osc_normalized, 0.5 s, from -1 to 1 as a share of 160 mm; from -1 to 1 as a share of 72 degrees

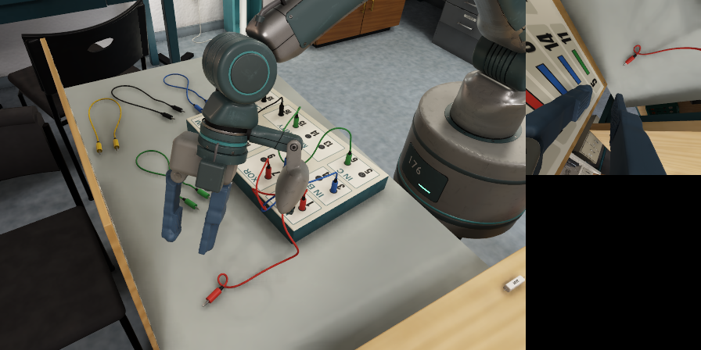R 765 174 937, 33 27 -90, -82 55 -14, 35. Base. Camera 822 519 1402, -28 -66 -70, -93 37 3

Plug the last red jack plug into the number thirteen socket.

[-0.023, -0.038, -0.043, 0.237, 0.158, -0.368, 0.23, 0.000, 0.000, 0.000]
